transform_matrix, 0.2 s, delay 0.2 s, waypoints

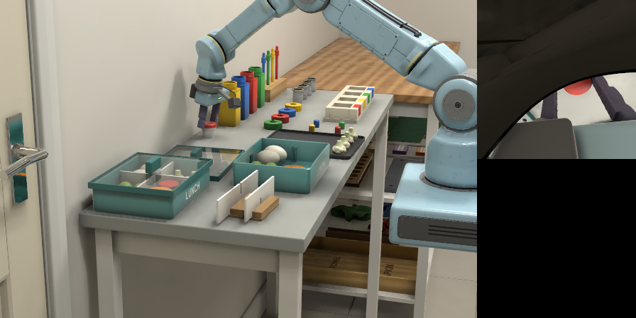R 703 -186 45, 19 -3 -98, -21 -98 -1, 50. Base. Camera 54 1686 516, 27 -92 -28, -96 -28 0
matrix: 0.957 -0.215 0.193 0.703 -0.212 -0.977 -0.034 -0.186 0.196 -0.008 -0.981 0.045; gripper: 0.050
base: 0.000 0.000 0.000

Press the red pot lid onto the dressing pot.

matrix: 0.956 -0.215 0.200 0.702 -0.213 -0.977 -0.030 -0.196 0.202 -0.014 -0.979 0.059
